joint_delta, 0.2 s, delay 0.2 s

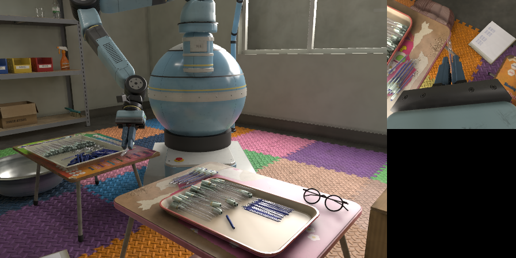R joints 74 97 37 110 -3 -39 106, 675 -262 420, 65 -7 -76, -10 -99 0, 9. Camera 1708 -59 723, -97 2 -24, 2 100 -1

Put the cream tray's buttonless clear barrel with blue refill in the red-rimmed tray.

R389510527463552485503497
